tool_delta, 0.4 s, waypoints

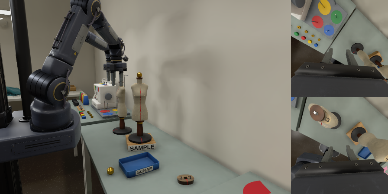R -165 96 1014, 0 100 1, 89 0 -45, 44. L -261 97 1332, 0 100 0, 85 0 -53, 44. Base. Camera 429, 0 17 99, 100 0 0

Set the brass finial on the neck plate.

R371566574500499516500 L500500500 B500500500
